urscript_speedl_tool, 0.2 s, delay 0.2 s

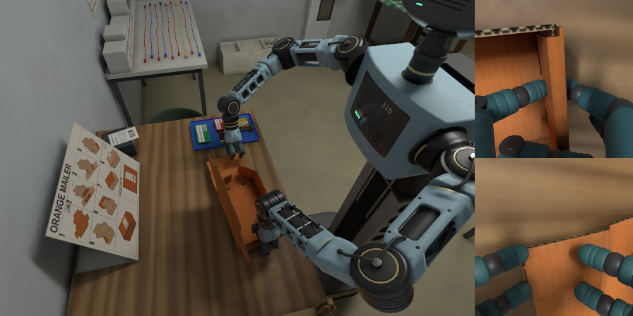R -8 853 723, 11 92 -37, 26 -39 -88, 36, tips 18 -27 111, 19 26 110, -19 25 109, -19 -27 111. L 91 852 367, 0 100 -1, 28 -1 -96, 3, tips 19 7 127, 19 -12 122, -19 19 81, -19 44 131. Base. Camera 897, 0 76 65, 100 0 0

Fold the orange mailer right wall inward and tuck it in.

speedl(in_tool([-0.005, 0.173, -0.002, 0.56, 0.04, -0.03]), a=5) # right
rq_move(176) # right
set_thumb([0.000, 0.000, 0.000]) # right
set_index([0.000, 0.000, 0.000]) # right
set_middle([0.000, 0.000, 0.000]) # right
set_ring([0.000, 0.004, -0.006]) # right
speedl(in_tool([0.004, -0.019, -0.003, -0.01, 0.01, -0.16]), a=5) # left
rq_move(255) # left
set_thumb([0.000, 0.000, 0.000]) # left
set_index([0.000, 0.000, 0.000]) # left
set_middle([0.000, 0.028, -0.028]) # left
set_ring([0.000, 0.000, 0.000]) # left
set_base([0.000, 0.000, 0.00])
